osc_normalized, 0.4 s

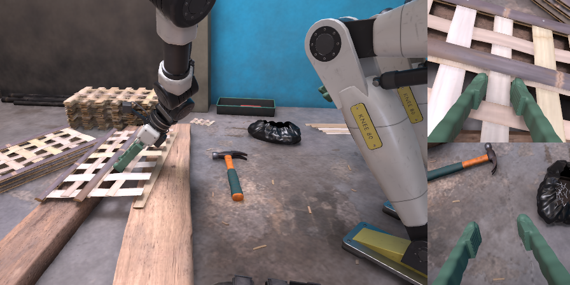R 391 -158 246, 42 41 -81, 72 -70 2, 50. L 665 416 78, 45 49 -75, 74 -67 0, 31. Camera -146 745 535, 70 -58 -42, -64 -77 0

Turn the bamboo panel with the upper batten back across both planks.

[0.000, 0.000, 0.000, 0.000, 0.000, 0.000, 0.19, 0.000, -0.003, -0.081, -0.001, 0.008, 0.005, 1.00]
